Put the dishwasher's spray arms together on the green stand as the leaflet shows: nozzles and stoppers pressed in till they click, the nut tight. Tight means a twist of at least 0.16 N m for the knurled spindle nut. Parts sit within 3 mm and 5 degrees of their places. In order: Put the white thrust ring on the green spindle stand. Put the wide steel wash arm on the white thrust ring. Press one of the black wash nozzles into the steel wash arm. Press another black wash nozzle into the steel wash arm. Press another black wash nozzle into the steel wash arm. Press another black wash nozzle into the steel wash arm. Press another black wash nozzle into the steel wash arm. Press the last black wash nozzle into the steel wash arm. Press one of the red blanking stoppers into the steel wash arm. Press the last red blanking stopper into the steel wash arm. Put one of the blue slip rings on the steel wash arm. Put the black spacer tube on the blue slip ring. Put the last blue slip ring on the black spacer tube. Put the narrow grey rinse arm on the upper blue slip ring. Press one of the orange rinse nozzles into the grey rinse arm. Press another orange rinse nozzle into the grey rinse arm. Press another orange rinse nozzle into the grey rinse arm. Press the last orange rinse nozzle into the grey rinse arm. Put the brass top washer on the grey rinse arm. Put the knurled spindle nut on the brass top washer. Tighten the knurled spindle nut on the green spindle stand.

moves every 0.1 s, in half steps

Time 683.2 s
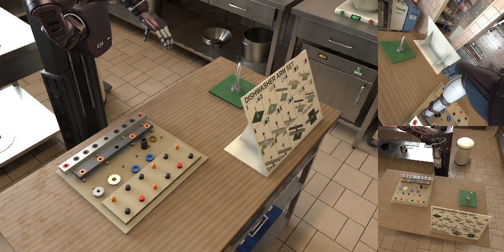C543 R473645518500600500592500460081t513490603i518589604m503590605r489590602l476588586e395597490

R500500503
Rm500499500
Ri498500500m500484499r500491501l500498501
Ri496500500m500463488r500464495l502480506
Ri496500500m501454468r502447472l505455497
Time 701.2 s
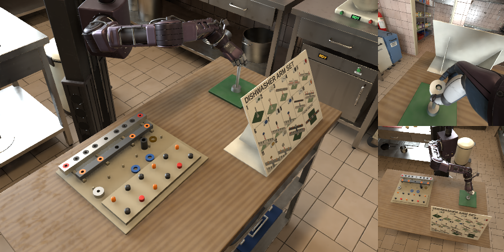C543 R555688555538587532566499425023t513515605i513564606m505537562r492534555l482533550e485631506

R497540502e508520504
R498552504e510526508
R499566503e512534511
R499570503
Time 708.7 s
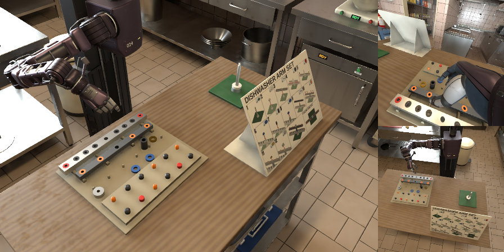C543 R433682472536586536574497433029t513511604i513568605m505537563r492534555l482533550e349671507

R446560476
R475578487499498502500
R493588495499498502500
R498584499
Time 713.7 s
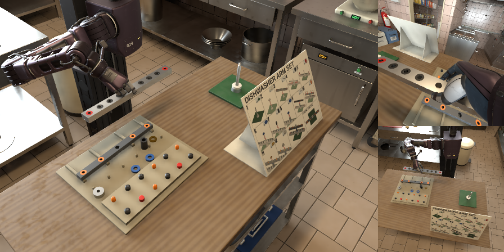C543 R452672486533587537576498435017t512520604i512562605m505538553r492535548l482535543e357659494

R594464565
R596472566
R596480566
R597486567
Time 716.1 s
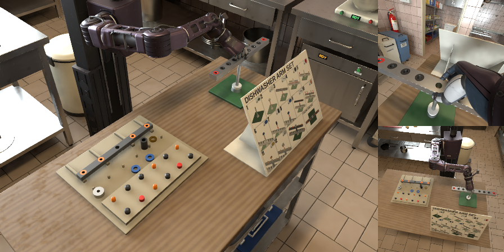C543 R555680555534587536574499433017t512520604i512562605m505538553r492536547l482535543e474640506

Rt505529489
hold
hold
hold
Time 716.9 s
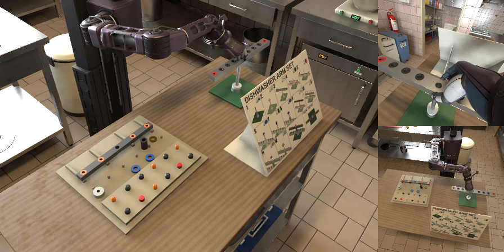C543 R555681554535586536574498433017t513520604i512562605m505538553r492536547l482535543e474640506

hold
R499508502497498500500
R498520503497496500500
R498526503
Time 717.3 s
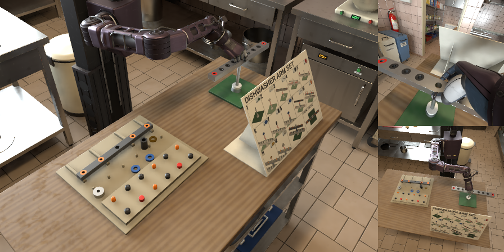C543 R555683554534587536575498434017t513520604i512562605m505538553r492536547l482535543e474641506

R498528503
R499530502e505514503
R498536503e505516503
R499546502e505522503
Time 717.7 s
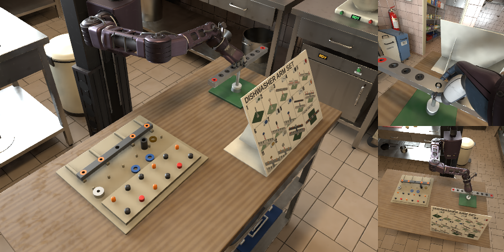C543 R555690554534587536575498434017t513520604i512562605m505538553r492536547l482535543e475645506

R499556502
R497564500
R497564500t502529489
R498560503
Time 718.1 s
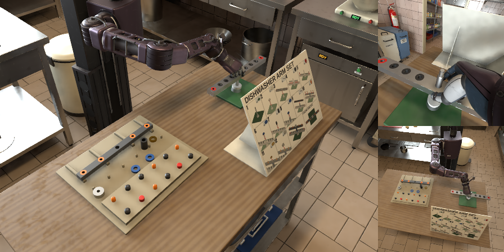C543 R555703554534587536575498434017t513520604i512562605m505538553r492536547l482535543e475653506

R498554503
R499540502
R497528500e500512503
R497512500
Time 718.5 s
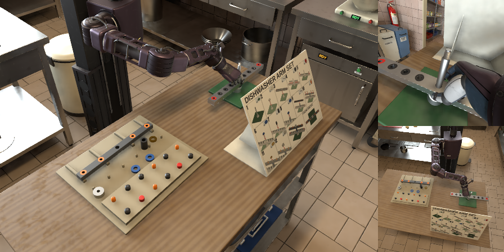C543 R555712554534587536575498434017t512520604i512562605m505538553r492536547l482535543e476659507

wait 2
R499500502
hold
R498502503t501515496i502484497
Rt499500500i500499500
Rt500498500i500502500
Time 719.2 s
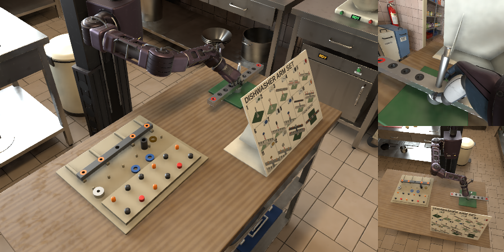C543 R555712554534587536575498434019t513519604i512563606m505538553r492536547l482535543e476659507

Rt500496500i500504500
R500500503t500489500i500508500m500499502r500500501l500500501
Rt500490500m500499506r500497503l501498502
Rt500495500i501502500m500498506r500498505l500499504
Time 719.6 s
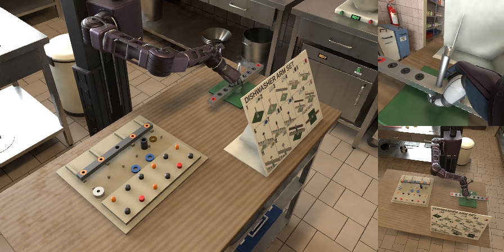C543 R555713554534587536575498434031t512510605i512571606m505537555r492535548l482534544e476659507

Ri501498500m500500506r500499503l500499503
Rm500500504r500500502
Rr500500502l500500501
R496490499l500500501
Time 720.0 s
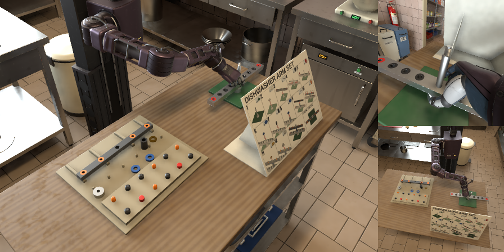C543 R555713554534587536575498434031t512509605i513569606m505536561r492534552l482533547e476659507

R489476492m500500501r500500502l500500501
R485464487r500500502l500500501
R483458486l501500501
R487456488l501500501
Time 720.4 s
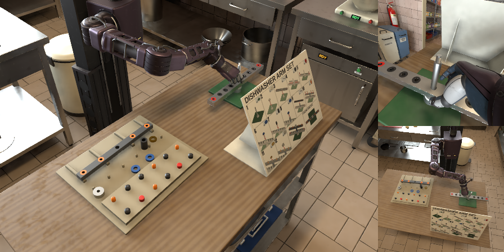C543 R553707552534587536575498434031t512510605i513569606m505536562r492534555l482533548e474655504

R490460493r500500501l500500501
R495468497l500500501
R497482500l500500501
R499494502
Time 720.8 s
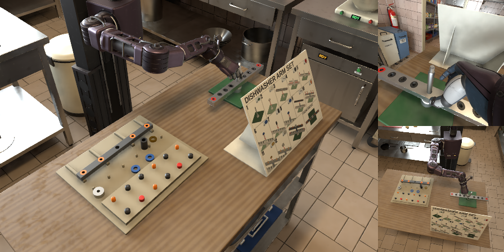C543 R551700551534587536575498434031t512510605i513569606m505536562r492534556l482533549e472652502

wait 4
R499500504
hold
hold
hold
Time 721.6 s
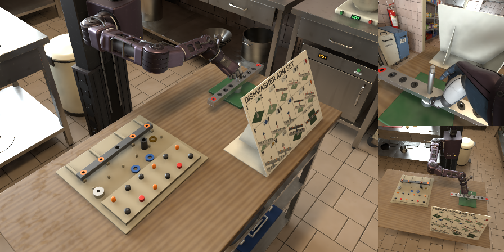C543 R551701551534587536575498434031t512510605i513569606m505536562r492534556l482533550e472652502

Ri500501500m500500501
Rt500496501i501506501m500501510
Rt500488501i504512501m499508527
Rt500483499i505516499m499532539
Rt500485497i506513497m500550530
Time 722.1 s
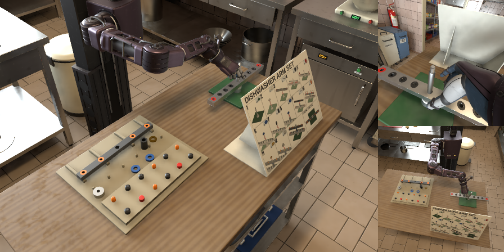C543 R551701551534587536575498434053t512498605i516582606m504546592r492534556l482533550e472652502

Rt500491498m501539514
Rm501524501
hold
hold
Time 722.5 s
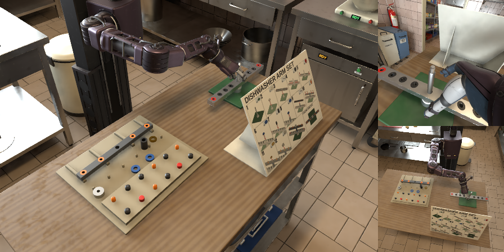C543 R551701551534587536575498434081t512489603i520586605m505588605r492534556l482533550e472652502

R487486481498500503500t500511501i500490500m500488500
R474474457495500504500t500516501e473468469
R458480428494502505500t500515500i500491499m500488500e454466450
R449498410491502509500t500512500i500491499m500488500e441478441
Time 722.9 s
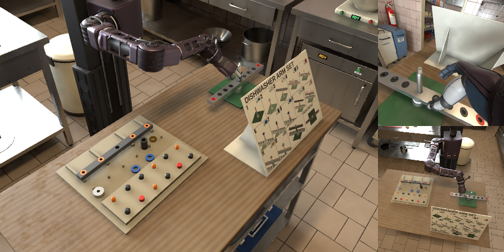C543 R547698543532589533575498434059t512504604i520576605m505576605r492534556l482533550e467647496

R443508400491500509500t500514500i500488500m500488500e434488441
R443510400490500507500t500508500i500487500m500488500e429490442
R443510400489502509500t500505500i500495500m500495500e428492449
R443508400489502509500t500503500i500495500m500495500e428494453
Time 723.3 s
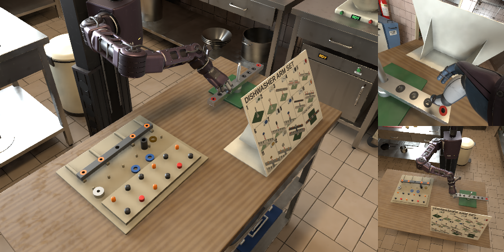C543 R535699522528592527575497434035t512515604i520563605m505563605r492534556l482533550e453645485

R443512400490502510500t500503500e423492457
R443510400491502509500t500503500e422492461
R443510400490502507500t501505499i500498499m500497499r500500499e424496468
R445508402489500509500t500501500i500499500m501500500r500501500
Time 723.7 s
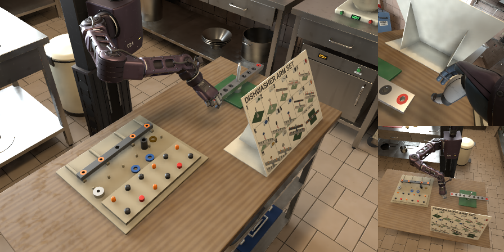C543 R524702501523595521574497433028t513519604i520559605m505559605r492534555l482533550e438644477

R443512400489500509500t500505499i500497499m500497499r500500499
R445510402491502509500t500498500i500501500m500501500r500500501
R445510402491502509500t500499500e436498486
R444510399489502509500t500498501i500502501m500502501e437498489
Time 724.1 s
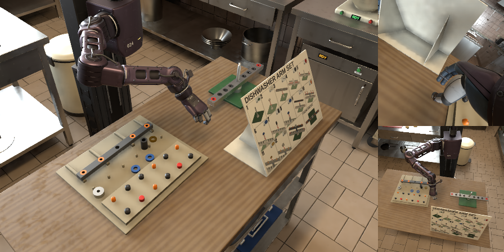C543 R512704481517597515574498433027t513520604i520559605m505559605r492534556l482533550e424645473

R443510400489502509500e441498493
R443510400489502509500
R445510402490502507500
R445510402490502507500
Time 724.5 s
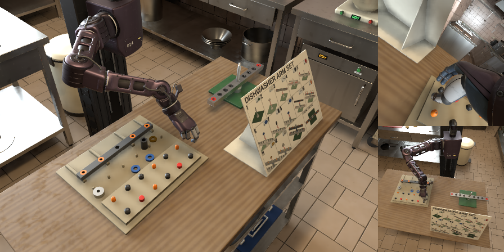C543 R501707460511599507573497432028t513519605i520560605m505560605r492534556l482533550e413645472

R445510402491502509500
R445510402490502510500
R447512403489502509500e480504500
R451514411490502507500e487504501
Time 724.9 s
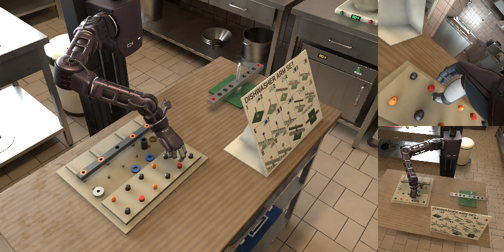C543 R489709440505600501573497431028t513519605i520560605m505560605r492534556l482533550e407647472

R463522434492502504500e498508499
R476532461495502504500e503512500
R490540483e510510500
R498538496e511516498
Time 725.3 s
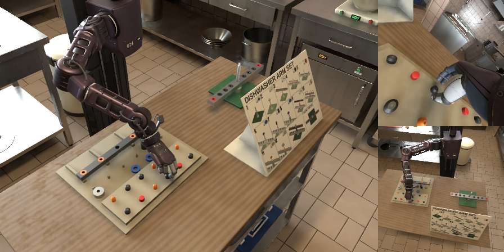C543 R484715430502600498572497431028t513519605i520560605m505560605r492534556l482533550e408649472

R500524503e504508501
hold
hold
hold
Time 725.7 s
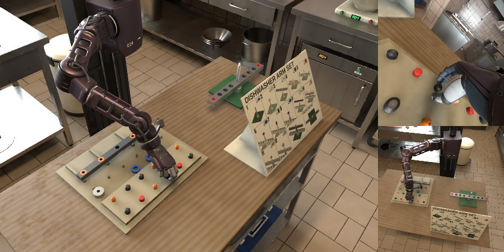C543 R484719430502600498572497431028t513519605i520560605m505560605r492534556l482533550e409650472

hold
R497498500t500506500i500494500m500495500
R496498499
Rt500506500i500494500m500494500
Rt500505500i500494500m500494500
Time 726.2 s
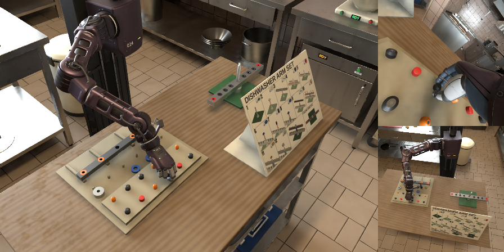C543 R483719429502600498572497431016t513525605i520554606m505554606r492534556l482533550e408650472

Rt500505500i500494500m500494500
Rt500505500i500499500m500497500
Rt501508497i499495498m500496498r500500499
Rt502516494i498491497m500492496r500500497l500500498
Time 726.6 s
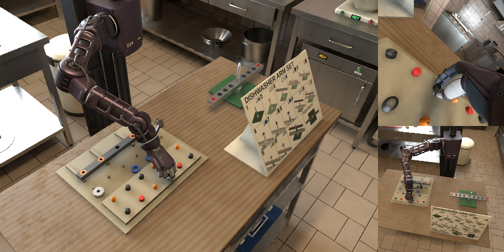C543 R483718429502600498572497431012t513527605i520552606m505552606r492534555l482533550e408650472

Rt502522490i498488495m499489494l501500498
Rt502521491r500500497
Rt502521491i498487495m500489495l501500498
R499494502r500500498
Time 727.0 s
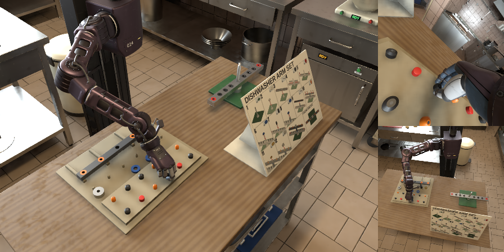C543 R483719429502600498572497431010t513529604i520551605m505551605r492534552l483533547e408650472

R499476502r500500498l500500498
R501456508
R512438531r500500498l500500498
R528434557
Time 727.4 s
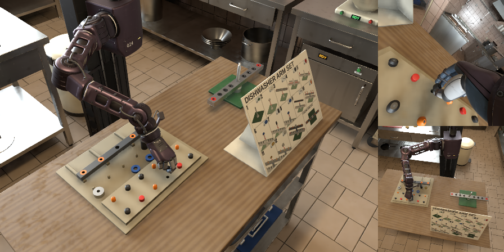C543 R485710432503600498572497431010t513528604i520551605m506551605r492533550l482533545e406648472

R541448583r500500498l500501498
R548470601e519482501
R553484609e536482501
R553490609r500501499l500501499e543484501
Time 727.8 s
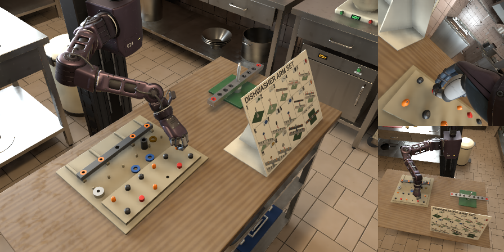C543 R494704452502600497572496431010t513528604i520551605m506551605r492533548l482534543e409644472

R551492610e552486503
R553492612e560484506
R553490612
R553490612t503521492r499501499
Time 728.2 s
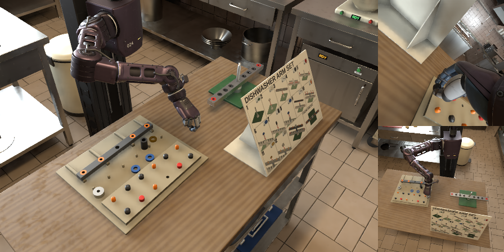C543 R505702473502600497572496431010t513528604i520551605m506551605r492534548l482535543e422641473

R553492612
R553490612e583484525
R551490610e587484533
R553490612500498500500e592474543
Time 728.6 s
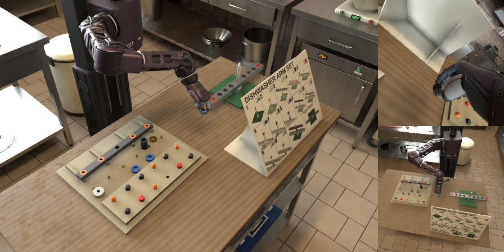C543 R516701495502600497572497431010t513528604i520550605m506551605r491535547l482535543e439638478

R553492612e594458557
R553490609e592454568
R551490610e589456578
R549490606e581464583
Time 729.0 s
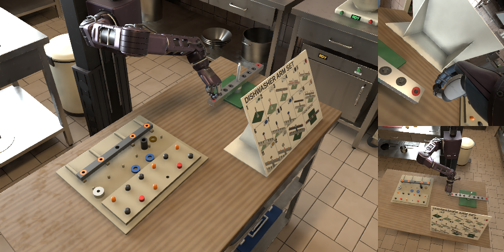C543 R527699517502600497572497431010t513528604i520550605m506551605r491535547l482535543e458630492

R545498596e569480576
R535508579t504522491r500501500
R520522548
R508530520
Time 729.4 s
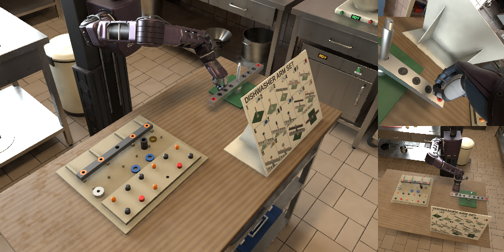C543 R533702530502600497572497431010t513528604i520551605m506551605r491536547l482535543e469629504

R500522503
R499508502
hold
hold
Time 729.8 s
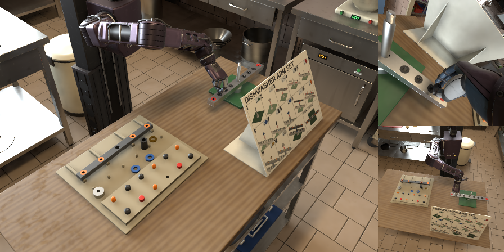C543 R533704530502600497573497431010t513528604i520551605m506551605r491536547l482535543e470631504

hold
R502504501
R502508501
R500514500502500497500
R497516500506500495500
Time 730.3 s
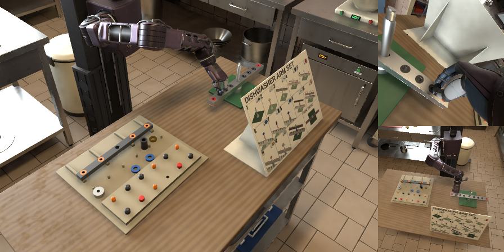C543 R533705530503600498573497431010t513528604i520551605m506551605r491536547l482535543e471633504

R499512502506500495500
R503504507
R503500507501500498500
hold
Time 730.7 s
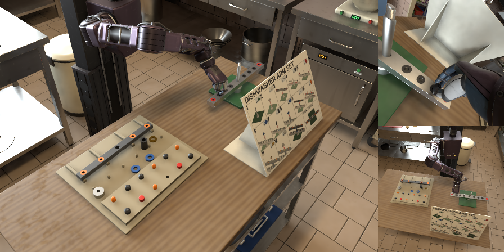C543 R533707530505600501572497431010t513528604i520551605m506551605r491536547l482535543e470634503

hold
R498508503502500497500
R498516503
R499520504504500498500
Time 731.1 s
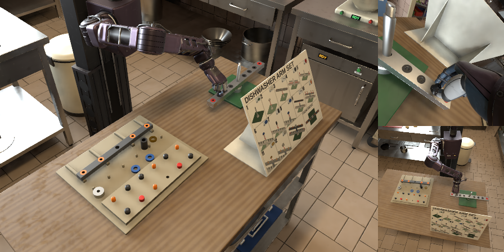C543 R533708530507600502572497431010t513528604i520551605m506551605r491536547l482535543e470635502

R499522504
R501524506
R502528504500500500500e507512505
R502522504
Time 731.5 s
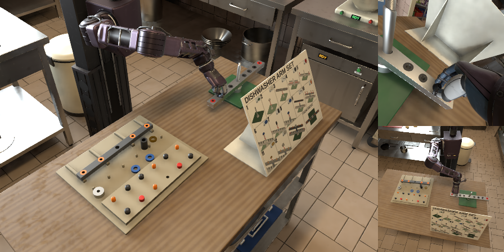C543 R533711530508600503572496431010t513528604i520551605m506551605r491536547l482535543e470637502

R499516504t502522491
R500506503
R502496501498500503500
R502490504495500507500
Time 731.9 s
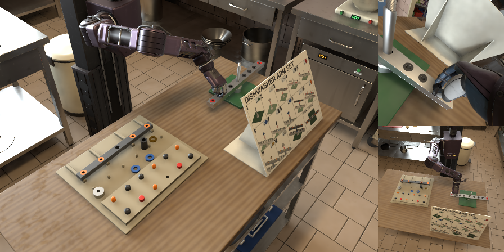C543 R533710530508600503572497431010t513528604i520551605m506551605r491536547l482535543e470636502

R501486506493500507500
R501484508491500509500
R501486506490500507500
R500492503495500504500
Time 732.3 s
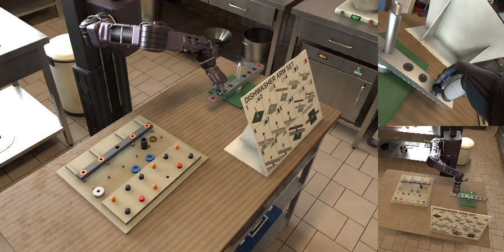C543 R533708531502600497572497431010t513528604i520551605m506551605r491536547l482535543e472634505

R499500502500500500500
hold
R499502502501500498500
hold
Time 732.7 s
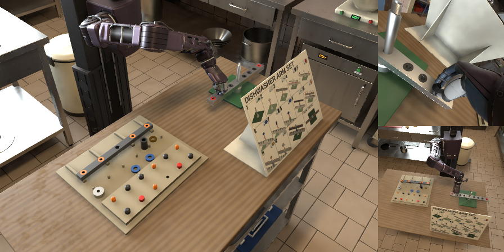C543 R534708531502600498572497431010t513528604i520551605m506551605r491536547l482535543e472634505

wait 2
Rt501511496i499494498m499494497
Rt499500500i500499500m500499500
Rt500498500i500502500m500502500
Rt500497500i500504500m501505500
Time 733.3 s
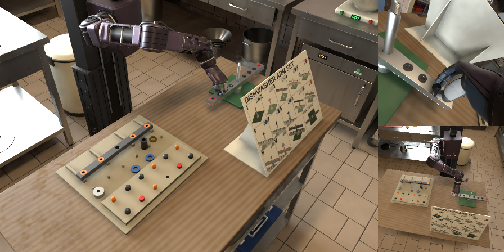C543 R534708531502600498572497431014t513526604i521552606m506553606r491536547l482535543e472635505

Rt500493500i500509500m500509500r500500501l500500501
Rt500492500i499508500r500497503l501498502
Rt500495500i499504500m499504500r500498505l500498504
Rm499500500r500499503l500499503
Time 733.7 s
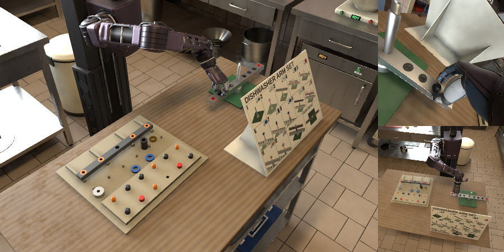C543 R534708531502600498572497431029t513519604i520560606m506561606r492534551l482533546e472635505

Rr500500502
Rr500500502l500501503
R499486502
R497466500r500500502l500500501
R484460481r500500502l500500501e476468483
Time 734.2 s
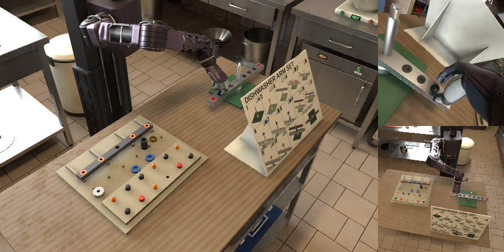C543 R534705531502600498572497431028t513519604i520560606m505560606r492534553l481534549e471633505

R460472449e454470457
R440488423e435480436
R434500411r500500501e425490429
R433506408l501499501
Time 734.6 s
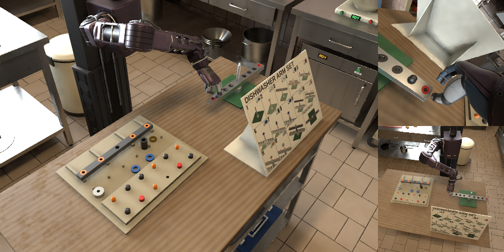C543 R524702517503600498572497431028t513519604i520560606m505560606r492534555l481534549e460628494

R433508408
R434508411
R434506411
R434506411e395530447
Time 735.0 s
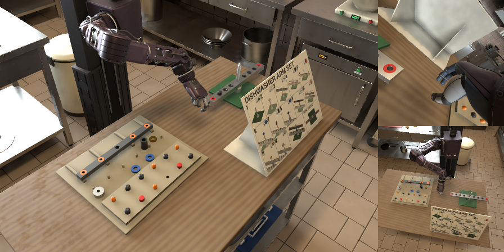C543 R510704498503600498572497431028t513519604i520560606m505560606r492533556l482533550e441631481

R435506409e384544449
R435508409e387546461
R433506408e385546472
R434506411
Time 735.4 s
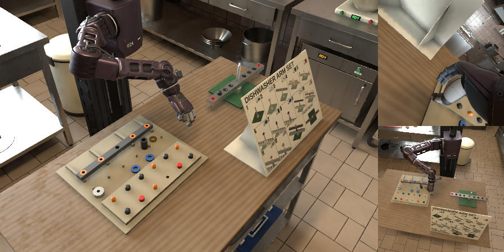C543 R497705480503600498572497431028t513519604i520560606m505560606r492533556l482533550e418639473

R434506411
R435506409e404532500
R433506408
R433508408
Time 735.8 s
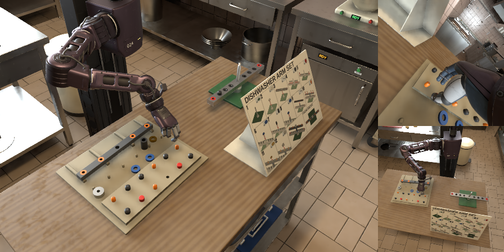C543 R483707461502600498572497431028t513519604i520560606m505560606r492533556l482533550e399646473

R433506408
R433506408
R435506409
R435508409
